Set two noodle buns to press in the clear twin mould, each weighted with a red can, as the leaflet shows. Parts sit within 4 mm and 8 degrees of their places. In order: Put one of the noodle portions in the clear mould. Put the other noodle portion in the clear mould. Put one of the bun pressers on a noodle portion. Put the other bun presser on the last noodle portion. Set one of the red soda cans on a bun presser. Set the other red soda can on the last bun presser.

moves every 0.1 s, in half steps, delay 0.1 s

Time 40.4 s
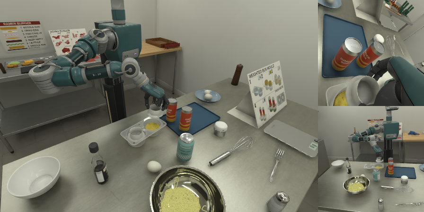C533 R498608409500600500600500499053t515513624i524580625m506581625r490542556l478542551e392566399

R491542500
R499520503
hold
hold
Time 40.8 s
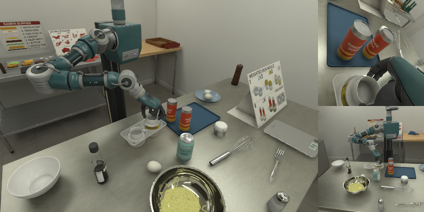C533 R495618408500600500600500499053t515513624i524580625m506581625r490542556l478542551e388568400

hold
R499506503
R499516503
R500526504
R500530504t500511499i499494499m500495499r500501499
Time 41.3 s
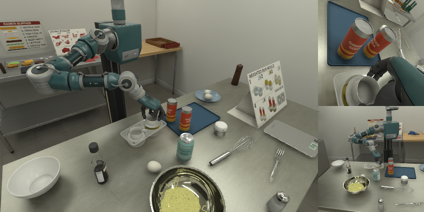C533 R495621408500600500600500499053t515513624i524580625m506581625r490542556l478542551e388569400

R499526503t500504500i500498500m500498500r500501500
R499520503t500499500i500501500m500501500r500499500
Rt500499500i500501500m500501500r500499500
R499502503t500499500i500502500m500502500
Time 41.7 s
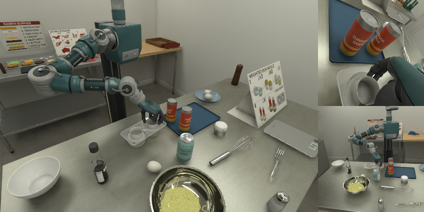C533 R495626408500600500600500499056t515511624i524581625m506582625r490542556l478542551e389570401

Rt500498500i500503500m500503500
Rt500495500i500505500m500505500r500500502l500499501
Rt500496500r500499504l500500503
Rr500501505l500499504
Rr500499505l501497504
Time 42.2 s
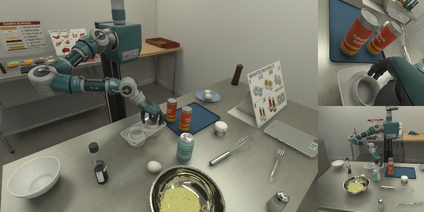C533 R495626408500600500600500499065t515506624i524587625m506587625r490541559l478541553e388570401

Rr500499504l501498504
Rr500498503l501499504
R502486504r500500502l501500502
R504468503t500499500i500501500m500501500r500500502l500500502e497482495
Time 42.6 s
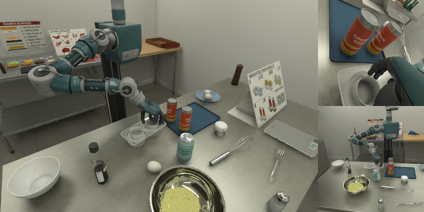C533 R495626408500600500600500499066t515506624i524587625m506587625r490540564l479539559e389570401

R513442505
R527424505i500501500
R548418508
R564422510
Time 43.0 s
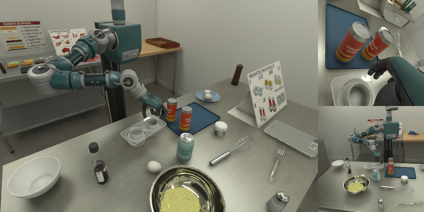C533 R499613408500600500600500499067t515505624i524588625m506588625r490540566l478539560e395568398

R578430510
R585440511
R592450512499500498500
R594460513
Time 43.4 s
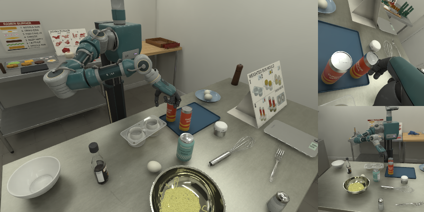C533 R516599410500600500600500500068t515505624i524588625m506588625r490540566l478539560e416570395

R593478514
R583498512
R554514508
R525520506
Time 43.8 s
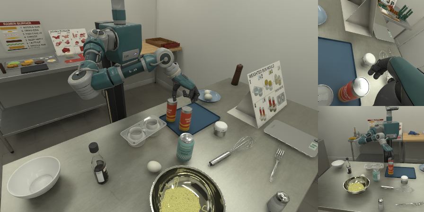C533 R535596412500600500600500500068t515505624i524588625m506588625r490540566l478539560e433571396

R506514504
hold
R499500503
hold
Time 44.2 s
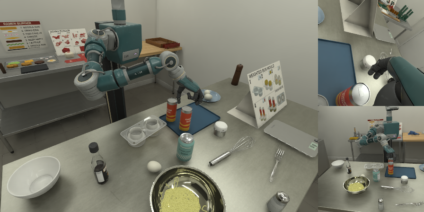C533 R537598412500600500600500500068t515505624i524588625m506588625r490540566l478539560e434572397

R499502503
R499510503e495496498
R498520501e493500499
R500538500e493516503
R499554503
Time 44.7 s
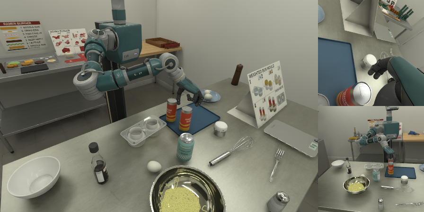C533 R537600412500600500600500499068t515505624i524588625m506588625r490540566l478539560e433571397

R500550504
R500536504t500503500i500497500m500497500
R500520504t500508500i500491500m500492500
R499510503t500512500i500488500m500488500
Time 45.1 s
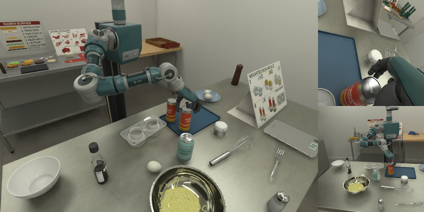C533 R537611412500600500600500499064t515507624i524586625m506586625r490540566l478539560e431577398

Rt500511500i500488500m500488500
Rt500509500i500495500m500495500
Rt500503500i499499500m500499500
Rt501512498i499495499m500495498r500501498l501501498
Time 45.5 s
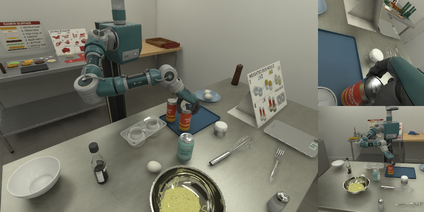C533 R537612412500600500600500499048t515514625i524577626m506578626r490540566l478539560e431577398

Rt502520496i499490498m500490497r500500497
Rt502522496i499488498m500489497r500500497l501500497
R500496504t501524495i499486498m500487497r500500497l501500497
R499484503r500500497
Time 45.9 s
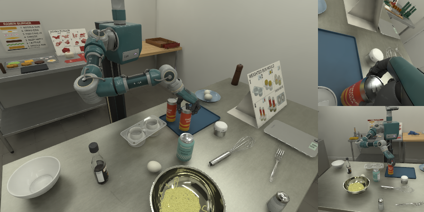C533 R537612412500600500600500499045t515516624i524576625m506577625r490540562l479539557e431577398

R494470501i498487498r500500497l500500498
R472450493r500500497l500500498
R447440485
R425440476t502524495r500501498l500501498
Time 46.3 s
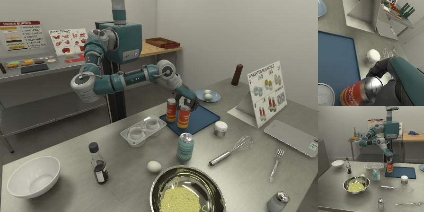C533 R531603410500600500600500499045t515516624i524576626m506576625r490540559l479540554e426573396

R413448470
R409458470
R407464471r500501498l500501498
R406470469
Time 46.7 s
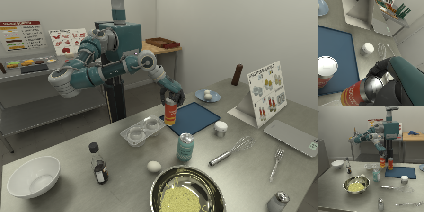C533 R511594403501600500600499499045t515516624i524576626m506576625r490541557l478541552e407567395

R403474468
R403480466r499502499
R403486466
R409498470501498502500
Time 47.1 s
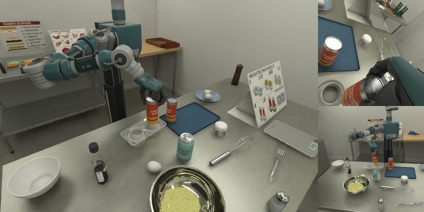C533 R493590396501600500600499499045t515516624i524576626m506576625r490543556l478541551e391561398

R417508474
R445516481
R472520491
R493514499
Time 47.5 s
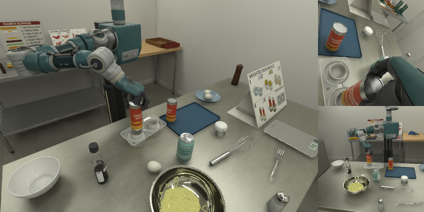C533 R477594390501600500600499500045t515516624i524576626m506576625r490543556l478541551e373552405

R499504503
hold
hold
R500508504
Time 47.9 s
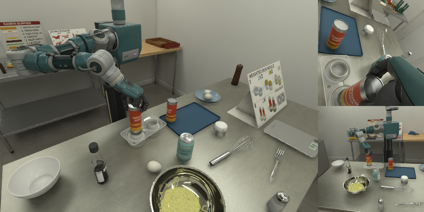C533 R477594390500600500600500500045t515516624i524576626m506576625r490543556l478541551e373552406

R500520504
R500530504
R500536504t501518497i499491499m500491498
R499534503t500506499i500497499m500497499
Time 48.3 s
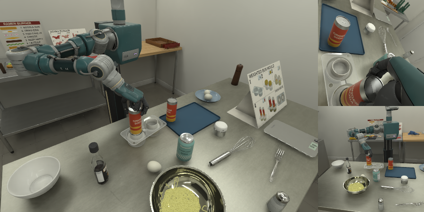C533 R477600390500600500600500500045t515515624i524576626m506576625r490543556l478541551e373553406

R499526503t500499500i500501500m500501500
R499510503t500499500i500501500m500501500
R500502504t500499500i500502500m500502500
Rt500498500i500502500m500502500
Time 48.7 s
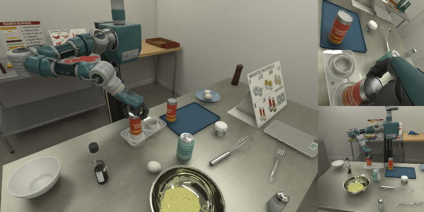C533 R477604390500600500600500500050t515513624i525578626m506578626r490543556l478541551e373553406

Rt500495500i500506500m500506500r500499501l500499501
Rt500491500i499510500m500510500r500499502l501498503
Rt500494500r500498506l501498505
Rr500499504
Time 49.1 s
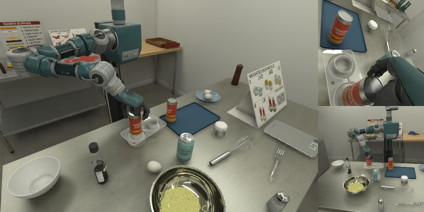C533 R477605390500600500600500500067t515506625i524587626m506587626r490541559l478539554e373553406

Rr500497504
R500496504r500498503l500500502
R502484504r500499503
R502470504l500500502
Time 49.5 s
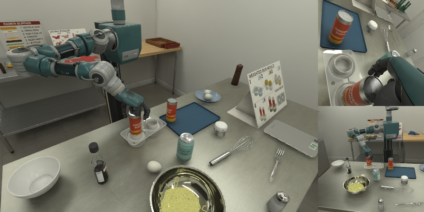C533 R477603390500600500600500500068t515505624i524588626m506589626r490539563l478539557e373553406

R503456505r500500502
R510452513500502500500r500501502l501500502
R533462533
R556476553e544520475
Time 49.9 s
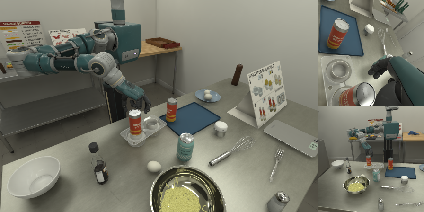C533 R480595393500600500600500499068t515505624i524588626m506589626r490540566l479539559e375554404

R571488566e563530470
R576494573e574534470
R578500576e582540473
R578502576e593536477
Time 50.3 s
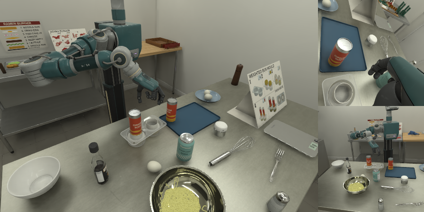C533 R496593408500600500600500499068t515505624i524588626m506589626r490540566l479539559e392562398

R579504576
R577508575
R573512572
R566516566
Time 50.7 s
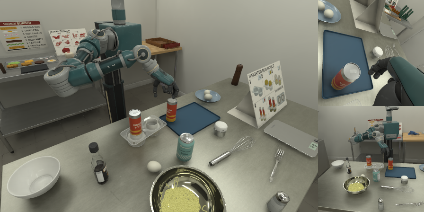C533 R513595423500600500600500499068t515505624i524588626m506589626r490540566l479539559e414569395

R549516548
R527516529
R509510514
hold
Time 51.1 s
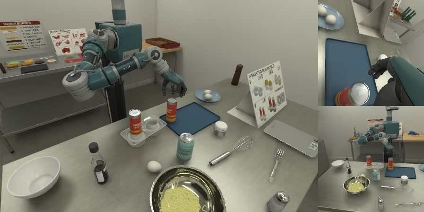C533 R520598430500600500600500499068t515505624i524588626m506589626r490540566l479539559e423572396

hold
R501508502
R503522501
R501540502
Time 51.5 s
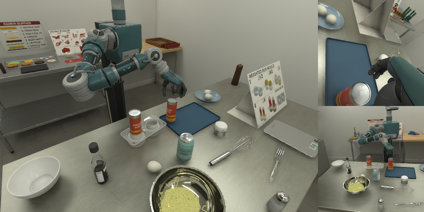C533 R520600430500600500600500499068t515505624i524588626m506589626r490540566l479539559e423573396

R499552503
R499548503
R499536503t500503500i500498500m500497500
R500522504t500508500i500492500m500492500
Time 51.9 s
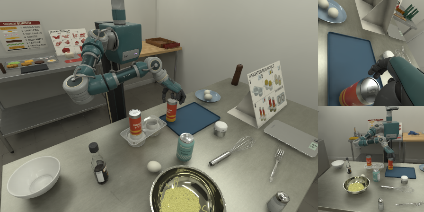C533 R520611430500600500600500499067t515506624i524588626m506588626r490540566l479539559e421578397

R499510503t500512500i500489500m500488500
Rt500511500i500489500m500488500
Rt500509500i500495500m500494500
Rt500502500i500499500m500498499
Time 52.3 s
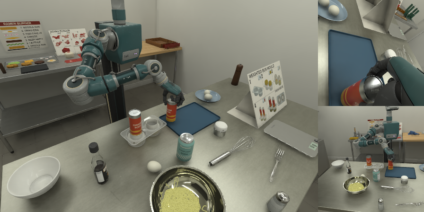C533 R520612430500600500600500499048t515515625i524578626m506577626r490540566l479539559e420578398

Rt501511498i499495499m500494498r500500498l500500498
Rt501519496i499490498m500490497r500500497
Rt501522496i499489498m500489497r500500497l501500497
R502496504t501524495i499487498m500487497r500500497
R502486504r500500497l501501497
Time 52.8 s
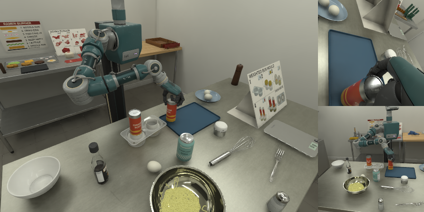C533 R520612430500600500600500499045t515516624i524577625m506576625r490540562l479539556e421578398

R498470501r500500497
R484448490t502524495r500500497l500500498
R469430477r500501497l500500498
R453428465e448454487
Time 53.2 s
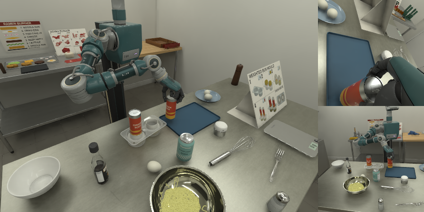C533 R517602427500600500600500499045t515516624i524576625m506576626r490540559l479540553e418574396

R441436455e434450491
R435446446r500501498l500501499
R433460445
R435480446
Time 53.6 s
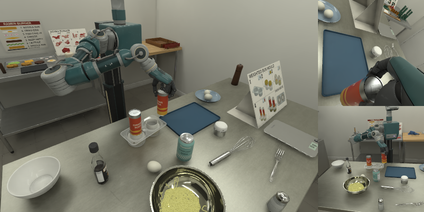C533 R503591415500600500600500499045t515516624i524576625m506576626r490541557l478541552e402564395

R443500454r499501499l500501499
R464514470
R484520490
R497514499
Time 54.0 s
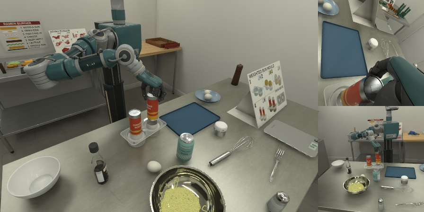C533 R495593408500600500600500499045t515516624i524576625m506576626r490542556l478542551e391561398

hold
R500498504
hold
hold
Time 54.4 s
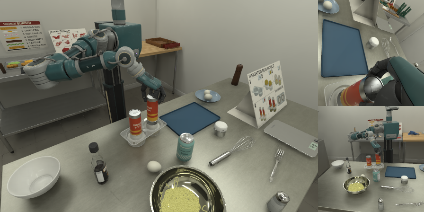C533 R495594408500600500600500500045t515516624i524576625m506576626r490542556l478542551e390562398

hold
R498508501
R498520501
R498532501
R499538503t501518497i499491499m500491498r500501500
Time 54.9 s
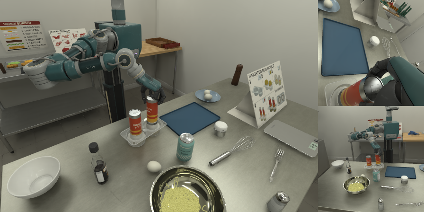C533 R495597408500600500600500499045t515516624i524576625m506576626r490542556l478542551e390562398

R499534503t500506499i500497499m500497499
R499526503t500499500i500501500m500501500r500499500
R499512503t500499500i500501500m500501500r500499500
R500502504t500499500i500502500m500502500
